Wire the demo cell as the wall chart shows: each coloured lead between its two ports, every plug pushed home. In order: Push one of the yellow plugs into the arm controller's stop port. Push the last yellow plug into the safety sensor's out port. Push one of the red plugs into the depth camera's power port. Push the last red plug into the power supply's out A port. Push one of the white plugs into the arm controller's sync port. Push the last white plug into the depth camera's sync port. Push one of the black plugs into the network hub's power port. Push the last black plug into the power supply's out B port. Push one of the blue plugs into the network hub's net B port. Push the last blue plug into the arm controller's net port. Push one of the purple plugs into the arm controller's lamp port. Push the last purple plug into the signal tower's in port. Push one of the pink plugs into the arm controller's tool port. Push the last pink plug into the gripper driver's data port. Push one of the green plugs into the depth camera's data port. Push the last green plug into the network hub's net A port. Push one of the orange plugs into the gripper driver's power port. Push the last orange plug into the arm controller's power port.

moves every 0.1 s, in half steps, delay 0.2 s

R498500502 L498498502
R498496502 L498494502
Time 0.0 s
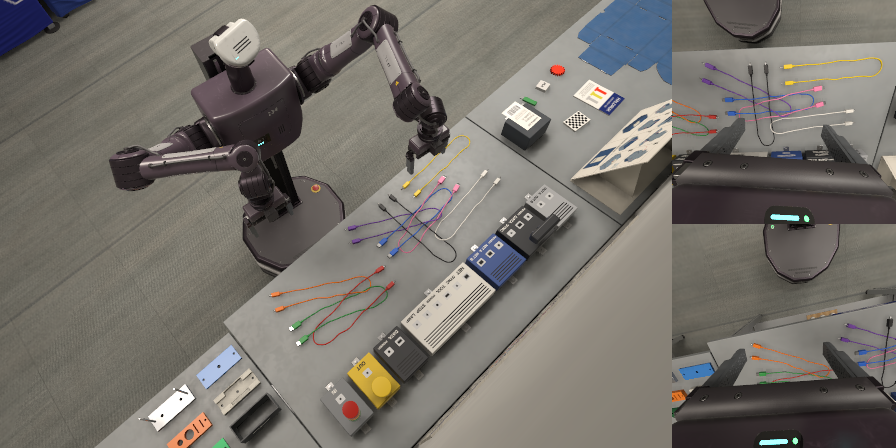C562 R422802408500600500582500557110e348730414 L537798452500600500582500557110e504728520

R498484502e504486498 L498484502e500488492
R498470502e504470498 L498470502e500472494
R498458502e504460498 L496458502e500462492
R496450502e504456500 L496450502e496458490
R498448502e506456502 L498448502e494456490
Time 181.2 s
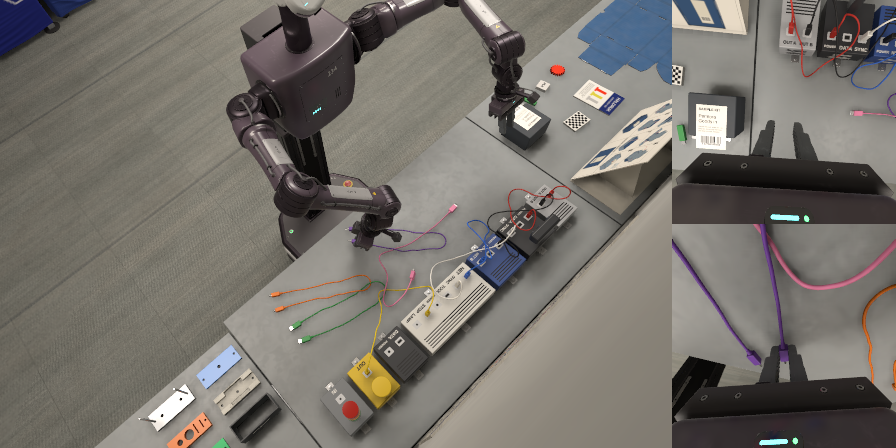C562 R480856416465593509476500403012e447745399 L605812489517597481426500433026e564738569

R543380520490498457500e434434491
R549378520490498456500e430440495
R545378520492496456500
R539378518492496458500
R533378516494498460500
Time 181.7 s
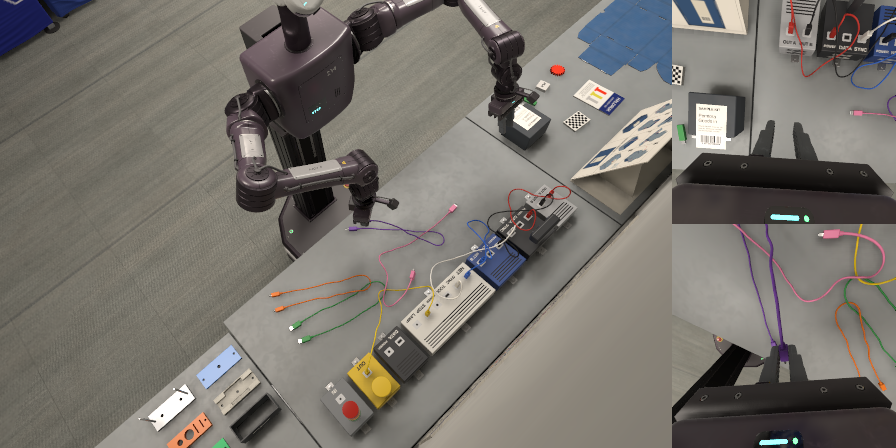C562 R490825420501600500478500402012e426727394 L605812489517597481426500433026e564738569

R529378513494498464500
R525378513494498466500e445468512
R521376513494498466500e445470516
R518376511493498468500e447474516
R512376509495498470500
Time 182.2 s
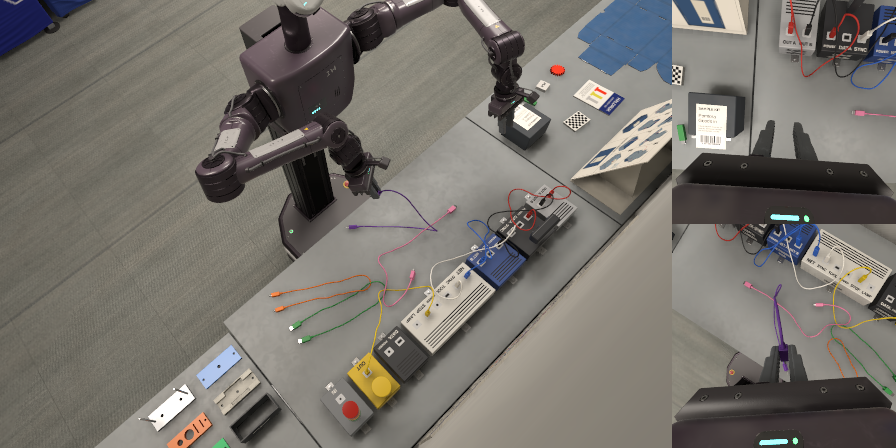C562 R500791424538592493481501402012e408717396 L605812489517597481426500433026e564738569

R508374506495498472500
R502376504495498476500
R500374504497498478500
R498374502497498478500e469482519
R494374502497498478500e473480521
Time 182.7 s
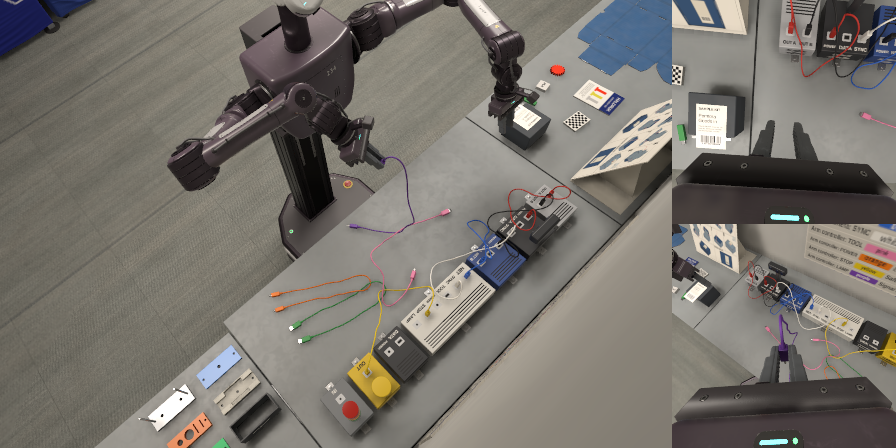C562 R504756427562578489482500402012e395712401 L604812489517597481426500433026e564738569

R492372502497498480500e481482517
R492374502497498480500e489482518
R494374502497498480500e493480518
R494374502497500480500e497478518
R492374502497500480500e499476518
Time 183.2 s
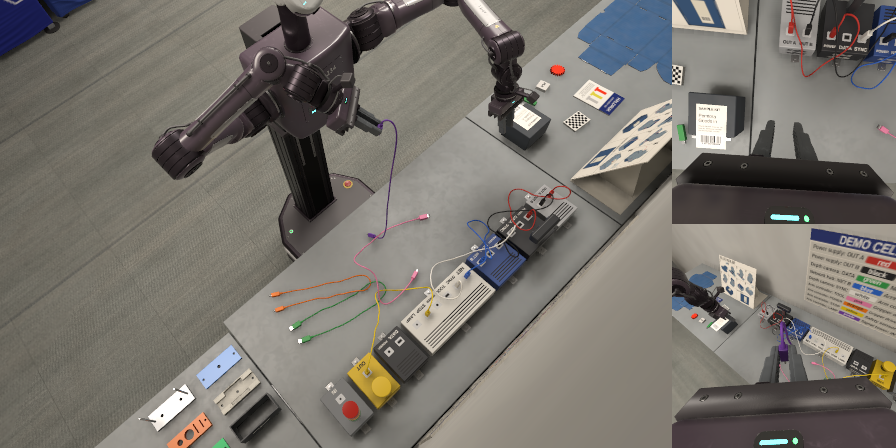C562 R503721427576563488484501401012e388707406 L604812489517597481426500433026e564738569

R492374502495498480500e501474518
R492380500495498480500e505474518
R492390502497498482500e507476518
R492418502499500486500
R494448500498500490500
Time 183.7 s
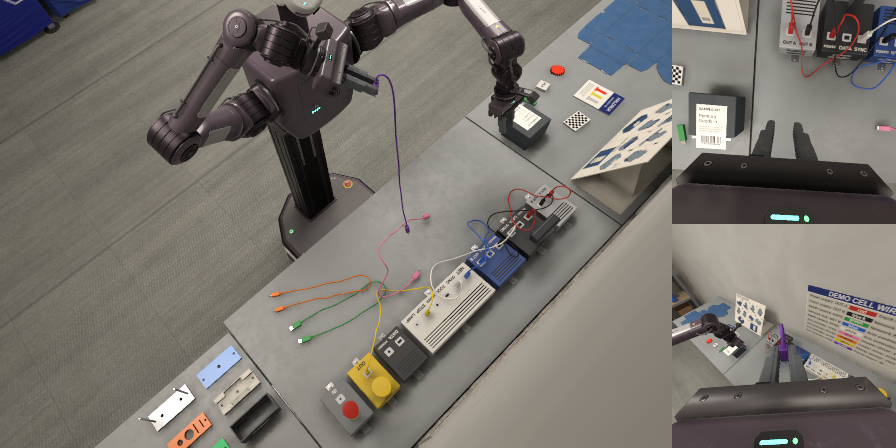C562 R502687427587548488486500401012e388699411 L605812489517597481426500433026e564738569

R496476500
hold
R496500500
hold
hold
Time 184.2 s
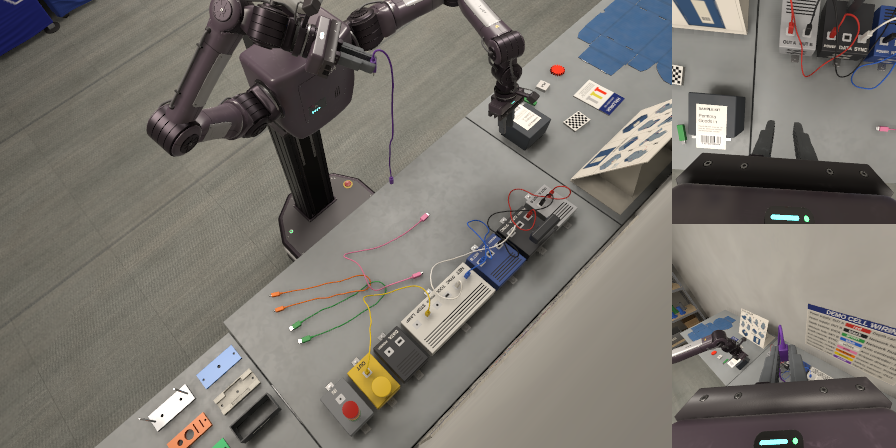C562 R501674427590541488486500401012e389696414 L605812489517597481426500433026e564738569

hold
hold
hold
hold
hold
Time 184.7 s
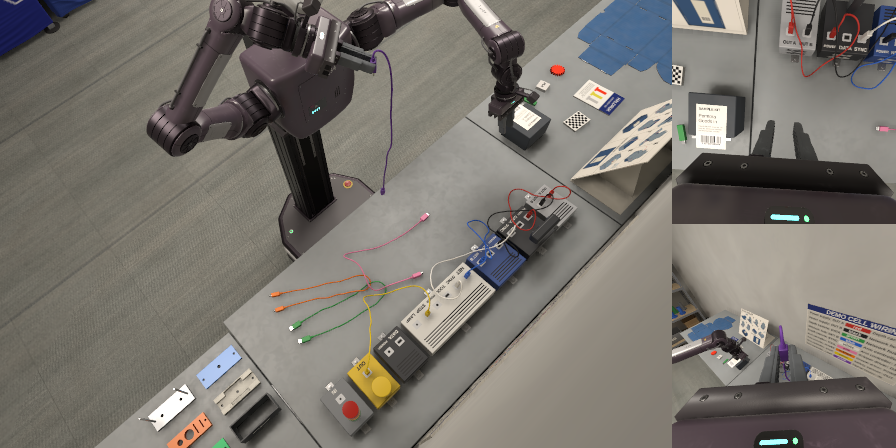C562 R501674427590541488486500401012e389696414 L605812489517597481426500433026e564738569

hold
hold
hold
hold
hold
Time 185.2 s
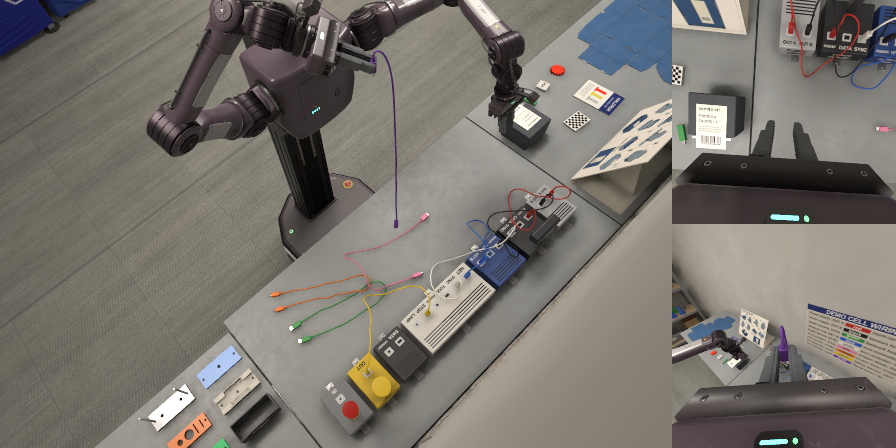C562 R501674427590541488486500401012e389697414 L605812489517597481426500433026e564738569

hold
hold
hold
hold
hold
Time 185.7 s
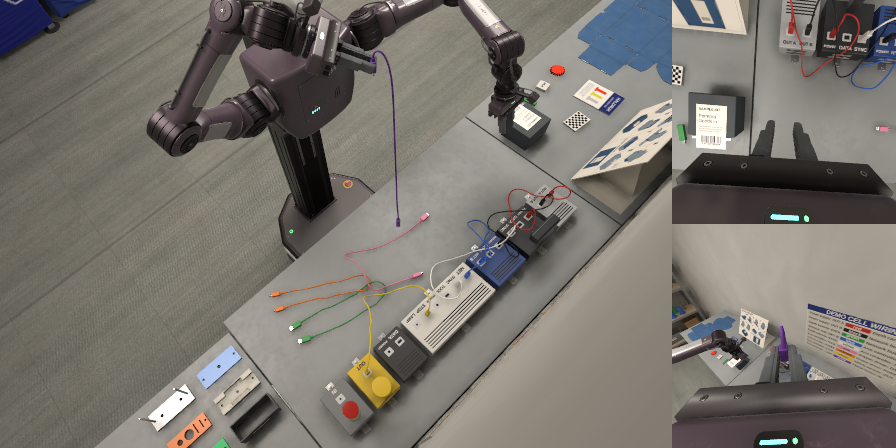C562 R501674427590541488486500401012e389696414 L605812489517597481426500433026e564738569

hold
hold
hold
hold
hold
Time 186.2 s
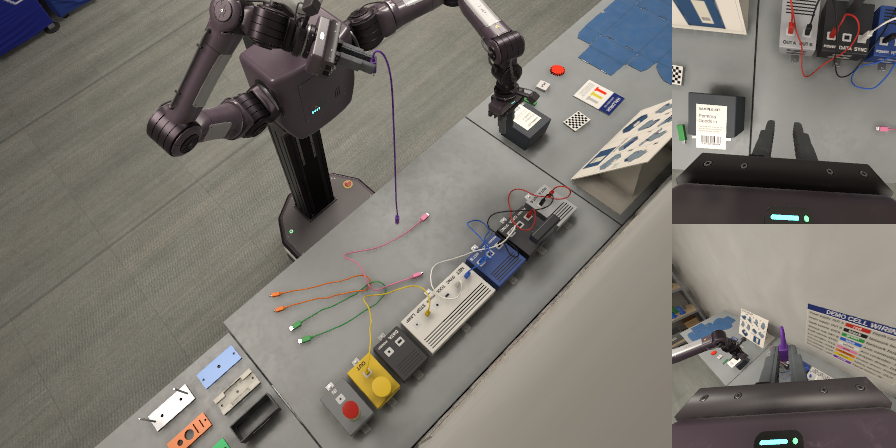C562 R501674427590541488486500401012e389696414 L605812489517597481426500433026e564738569

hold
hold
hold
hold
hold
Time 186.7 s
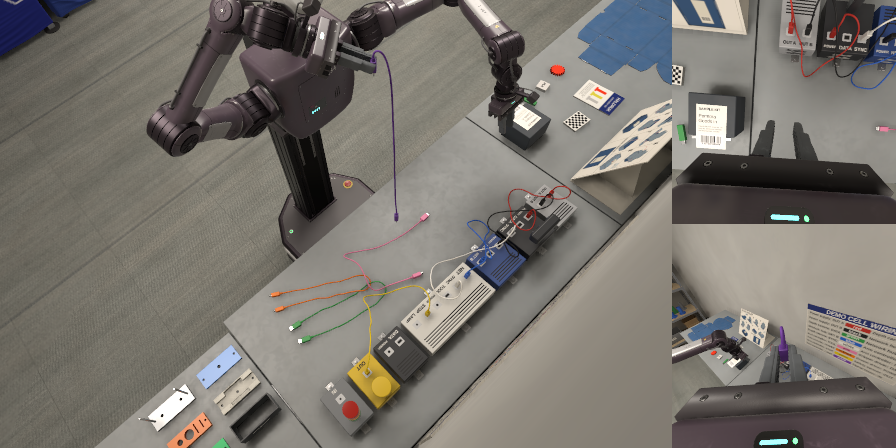C562 R501674427590541488486500401012e389696414 L605812489517597481426500433026e564738569

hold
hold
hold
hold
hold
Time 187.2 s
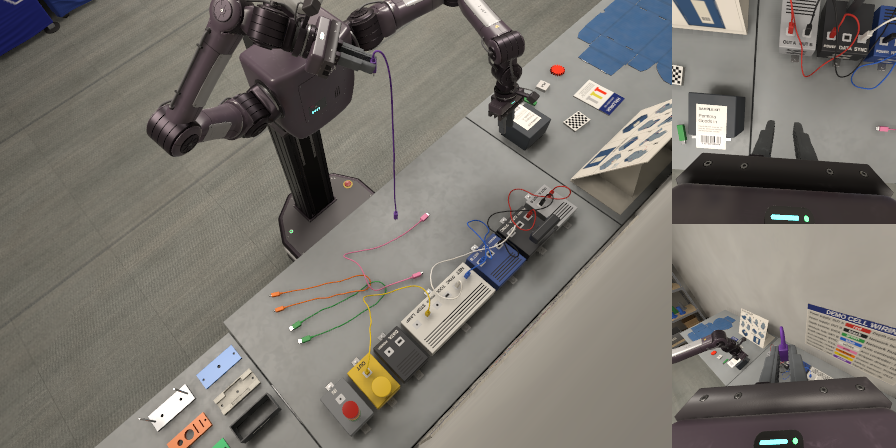C562 R501674427590541488486500401012e389696414 L605812489517597481426500433026e564738569

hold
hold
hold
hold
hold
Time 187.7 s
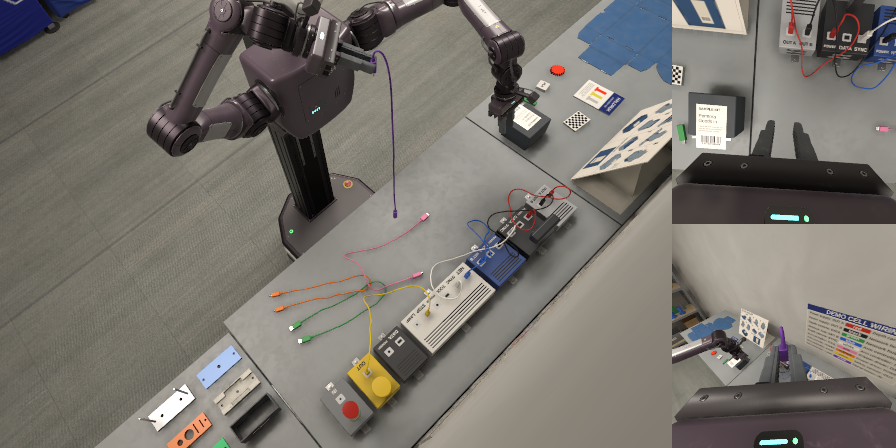C562 R501674427590541488486500401012e389696414 L605812489517597481426500433026e564738569

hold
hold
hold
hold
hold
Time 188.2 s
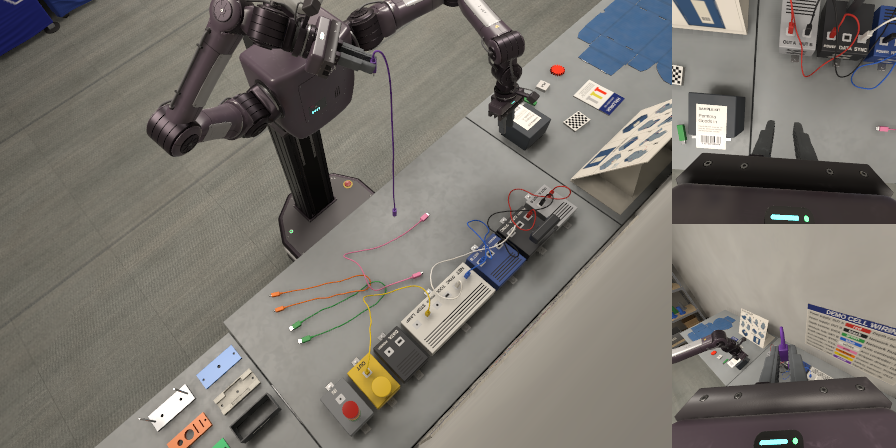C562 R501674427590541488486500401012e389696414 L605812489517597481426500433026e564738569

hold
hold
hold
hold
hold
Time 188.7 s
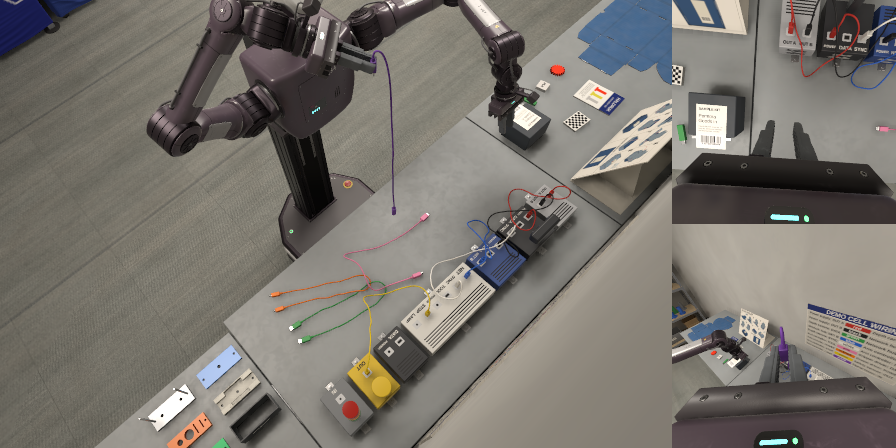C562 R501674427590541488486500401012e389696414 L605812489517597481426500433026e564738569

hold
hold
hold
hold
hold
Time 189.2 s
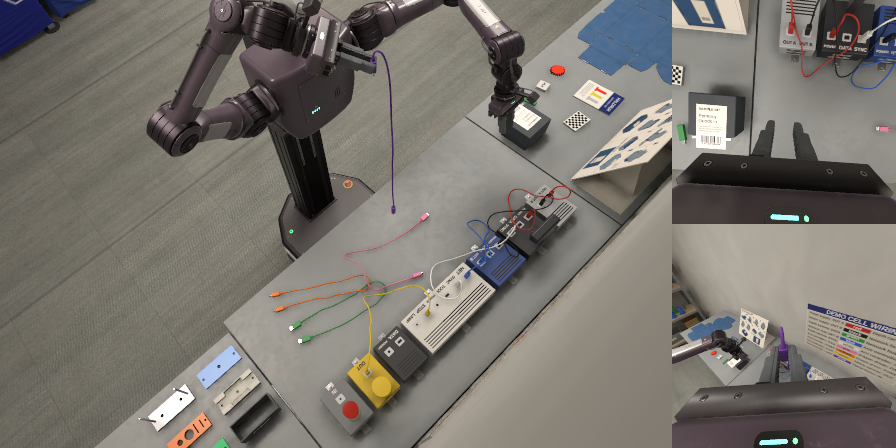C562 R501674427590541488486500401012e389696414 L605812489517597481426500433026e564738569

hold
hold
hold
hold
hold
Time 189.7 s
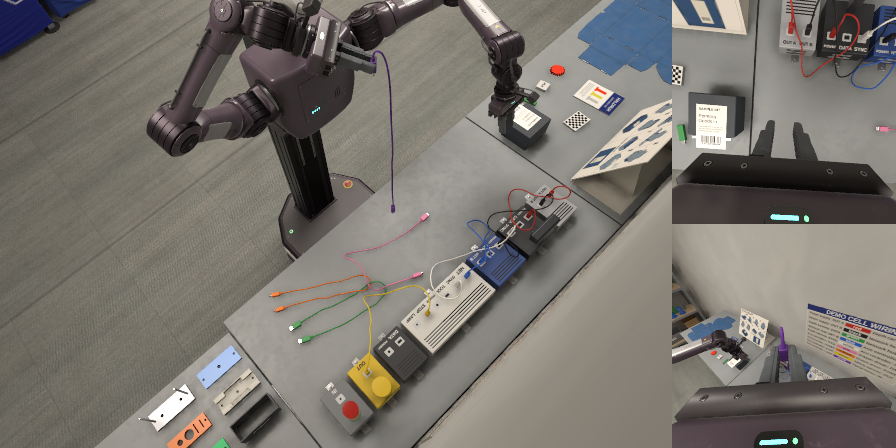C562 R501674427590541488486500401012e389696414 L605812489517597481426500433026e564738569

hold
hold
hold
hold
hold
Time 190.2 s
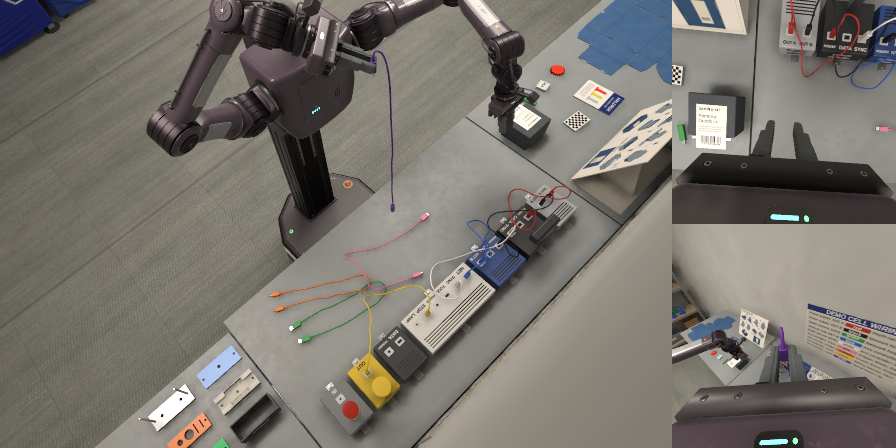C562 R501674427590541488486500401012e389696414 L605812489517597481426500433026e564738569

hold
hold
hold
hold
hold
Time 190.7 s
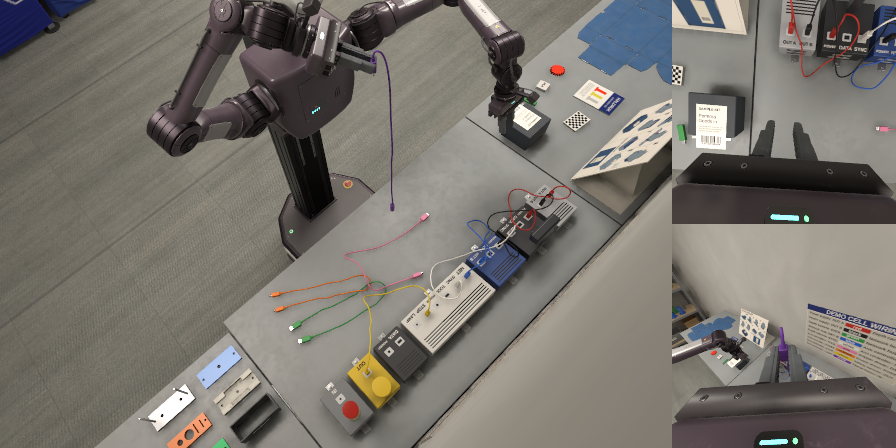C562 R501674427590541488486500401012e389696414 L605812489517597481426500433026e564738569

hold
R498506506500496500500
R500516510500488500500
R503532518500478498500
R507546526500470498500
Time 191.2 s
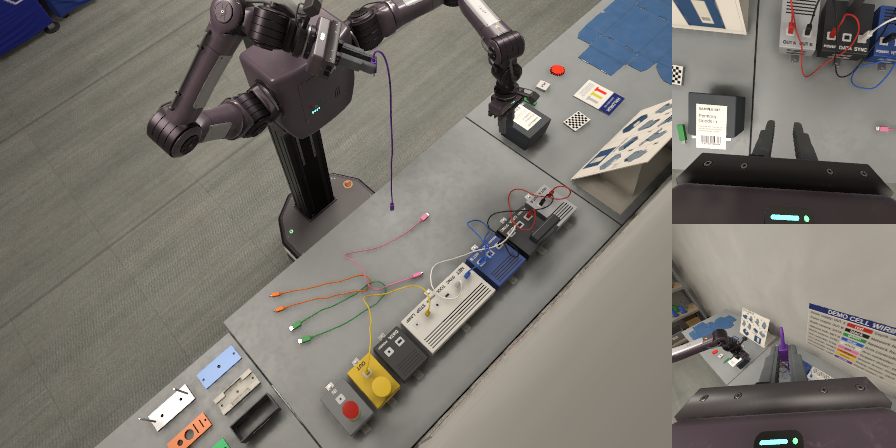C562 R502675428590541490489500401012e389697414 L605812489517597481426500433026e564738569

R507552530500466500500
R507556532502464500500
R508556534502462500500
R508556534500464500500
R507560528500470500500e495538482
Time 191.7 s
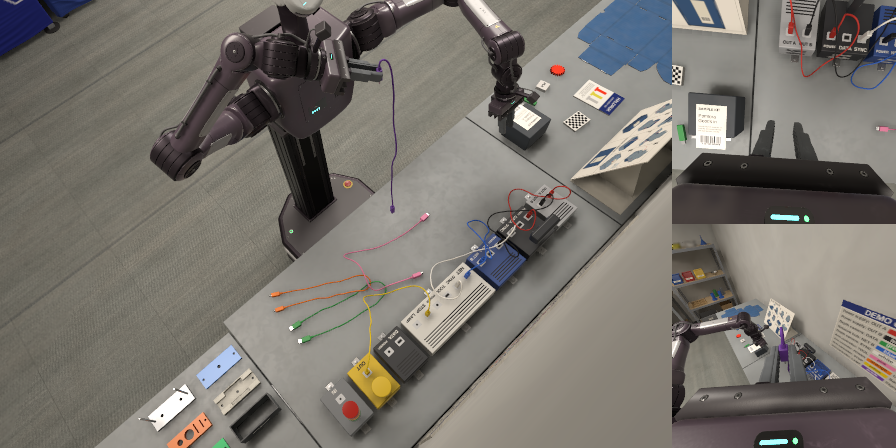C562 R505689436590541517518500402012e387708405 L605812489517597481426500433026e564738569

R505566522500474500500e493536486
R503574514500482500500e491538486
R502580504500490498500
R500586496
R498592490500504500500
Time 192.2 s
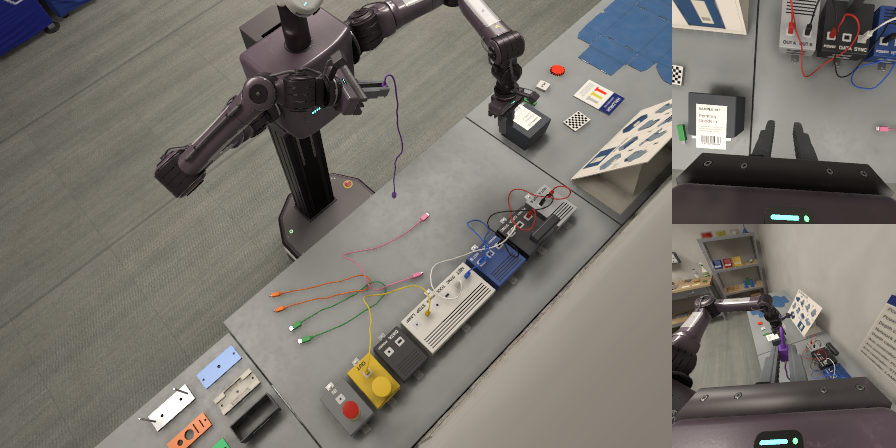C562 R507708442583541537541500409012e385719400 L605812489517597481426500433026e564738569

R497596482500510502500
R497596474500512500500
R498600460500516500500
R496604448500522500500e465534510
R495604438500526500500
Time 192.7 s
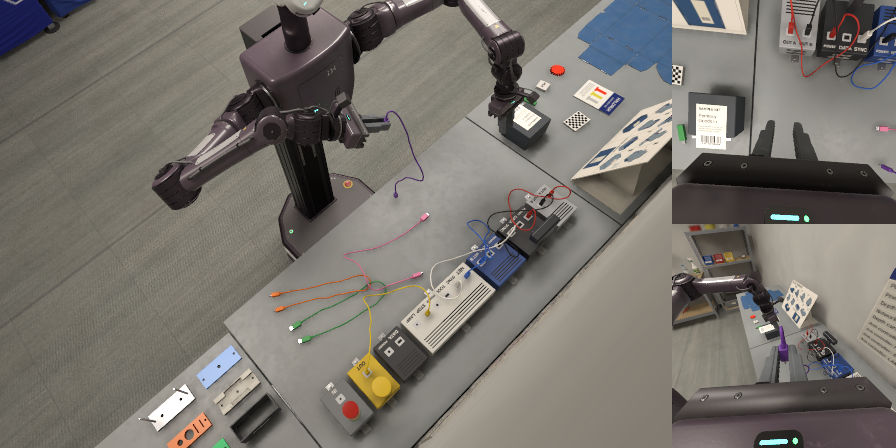C562 R508734436585541532535500406012e379731399 L605812489517597481426500433026e564738569

R493604434500528500500
R495606434500528500500
R495606434500528500500
R495606434500530500500
R495606434500530500500
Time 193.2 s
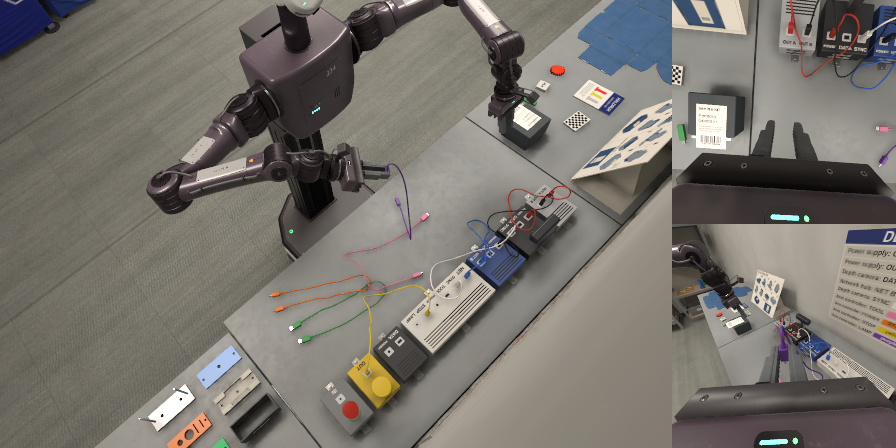C562 R507764419591541510511500401012e370741403 L604812489517597481426500433026e564738569

R495604434500528500500
R495604432500528500500
R497606432498528500500e525520483
R497606432498528500500e539518478
R499602432500530498500
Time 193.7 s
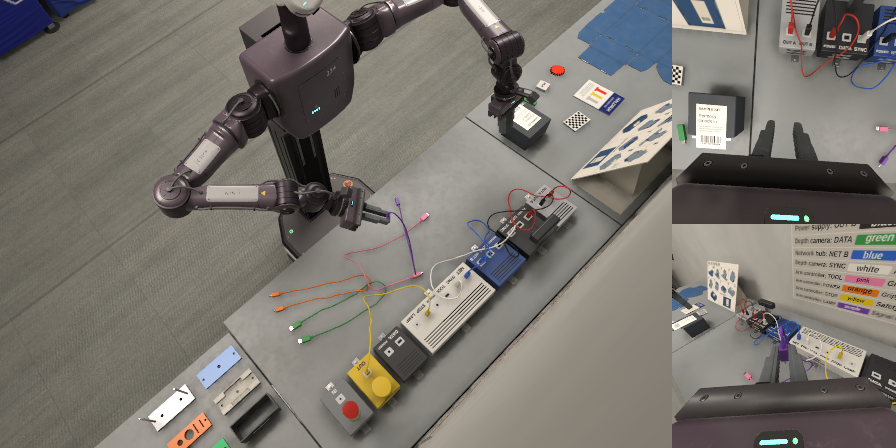C562 R507794400590541485483500401012e369748403 L604812489517597481426500433026e564738569

R501594430500528498500
R508580422500528500500
R516564413500528500500
R528544403500526498500
R537526396500524498500
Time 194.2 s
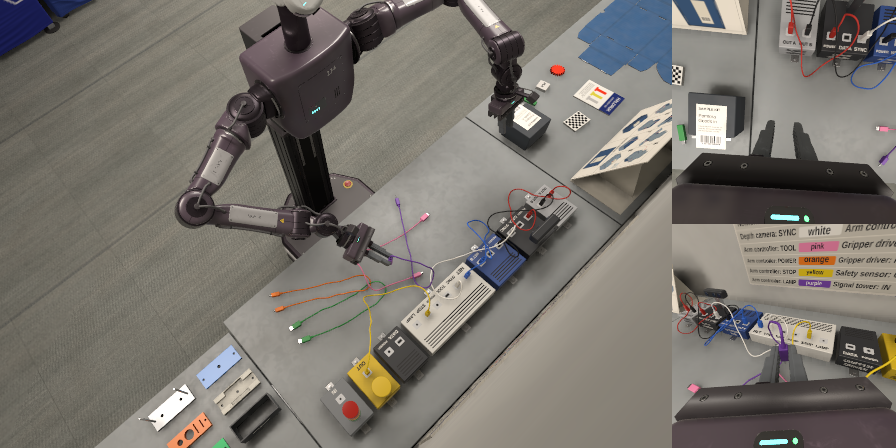C562 R508820379582542461458500409012e381755397 L604812489517597481426500433026e564738569

R541518396500526500500e577512481
R544516402500528500500
R546524416500528500500
R543536434500528500500
R532538457500524498500
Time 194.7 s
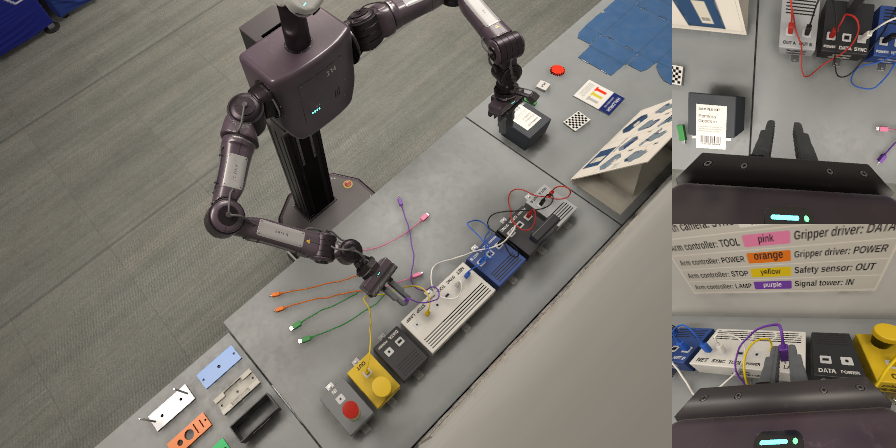C562 R518829351570541442436500423012e399760392 L604812489517597481426500433026e564738569

R521536479500514498500
R508524492500506500500
R500514498
R498508500
R500504502
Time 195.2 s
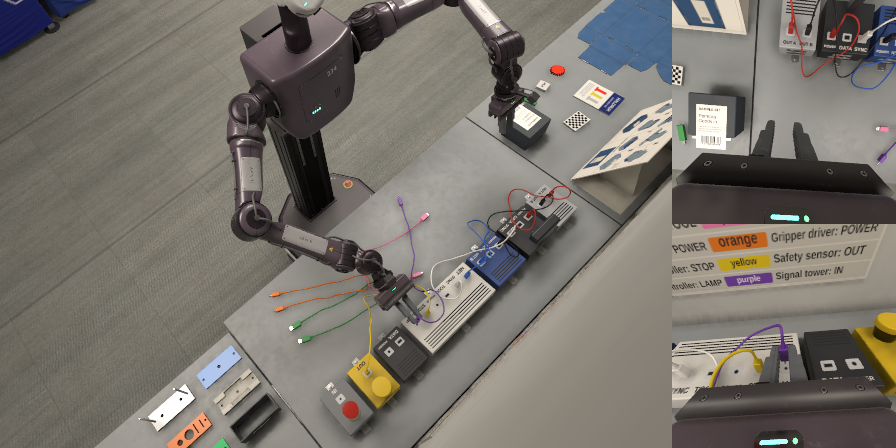C562 R525839342561541432426500433012e414768393 L605812489517597481426500433026e564738570

hold
hold
hold
hold
R496498500
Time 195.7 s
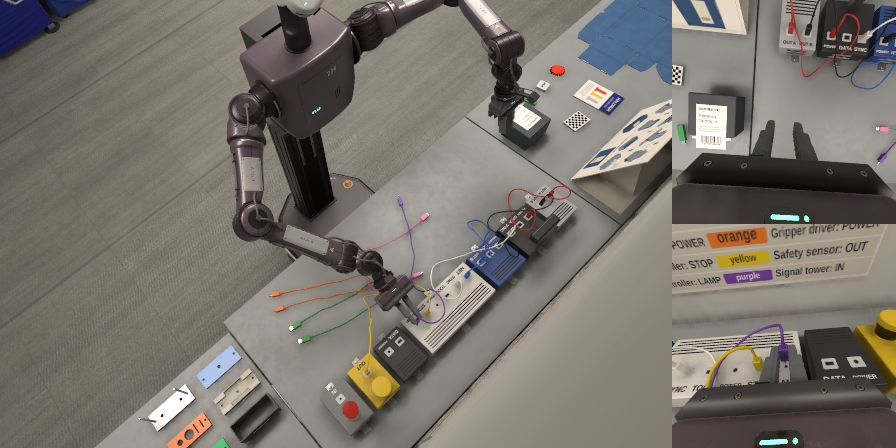C562 R525840343561541432426500433012e415769393 L605812489517597481426500433026e564738570

R496502500498500498500
R496508500498500496500
R498512502
R498516502498500498500
R498518502
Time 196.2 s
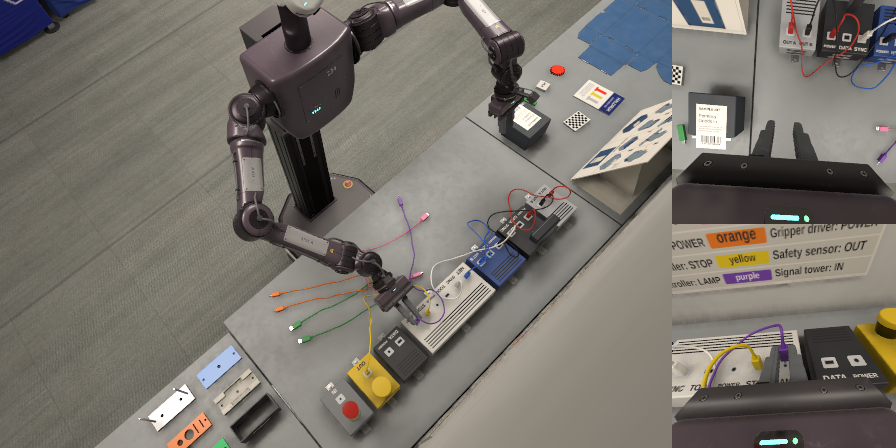C562 R524842342562540432426500433012e416770394 L605812489517597481426500433026e564738570

R498518502
R496520502
R496524502
R496522502
R496522502
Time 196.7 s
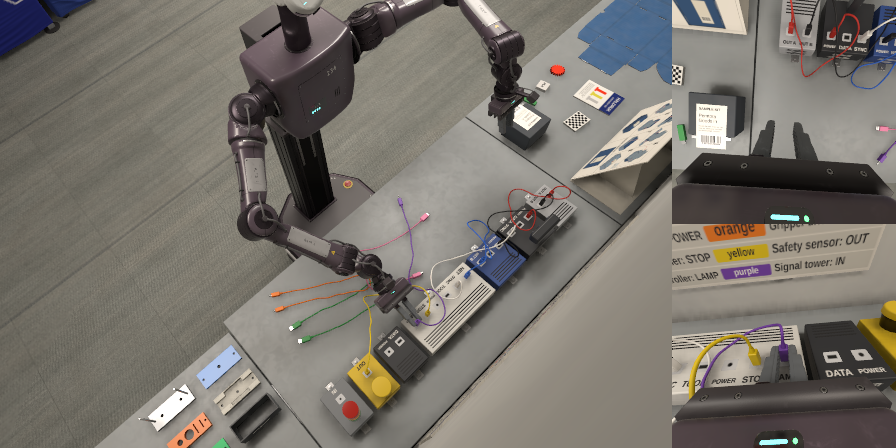C562 R525845342562538431426501433012e418773395 L604811489517597481426500433026e564738569

R496514502
R496504502
R496502502
R496500502
hold
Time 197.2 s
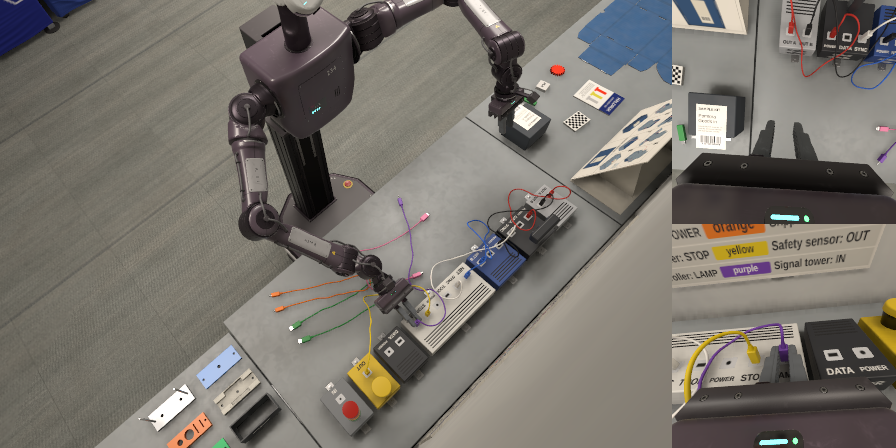C562 R525847342562538431426500433012e418774395 L605812489517597481426500433026e564738569

hold
R496500502502500500515
R496500502502500500514
hold
hold
hold
